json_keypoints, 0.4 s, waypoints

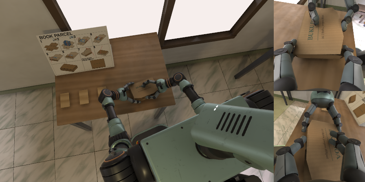R 420 -36 61, 19 85 -49, 97 -11 19, 61, tips 0 -43 145, 12 36 147, -12 34 146. L 446 30 32, -2 -80 -60, -100 3 -1, 121, tips 0 71 146, 12 -67 148, -12 -69 147. Base. Camera 116 178 1151, 29 -14 -95, -40 -92 2
{"right": {"points": [396.8, -138.6, 119.8, 380.6, -31.9, 53.7, 459.5, -40.8, 69.3], "thumb": [0.0, -43.4, 145.4], "index": [11.5, 35.8, 147.0], "middle": [-11.5, 33.5, 145.8]}, "left": {"points": [448.7, 125.5, 104.0, 375.6, 32.2, 30.9, 516.9, 27.3, 32.6], "thumb": [0.0, 70.6, 146.4], "index": [11.5, -67.2, 147.8], "middle": [-11.5, -68.7, 146.5]}, "base": [0.0, 0.0, 0.000]}

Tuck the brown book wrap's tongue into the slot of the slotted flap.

{"right": {"points": [402.2, -146.6, 112.3, 391.3, -40.9, 46.8, 458.2, -48.7, 58.8], "thumb": [0.0, -39.6, 145.4], "index": [11.5, 35.3, 146.6], "middle": [-11.5, 34.4, 146.4]}, "left": {"points": [448.1, 126.4, 103.0, 382.3, 33.0, 29.7, 508.8, 28.1, 31.9], "thumb": [0.0, 62.5, 148.9], "index": [11.5, -54.9, 150.5], "middle": [-11.5, -60.0, 149.6]}, "base": [-0.1, 0.0, 0.000]}
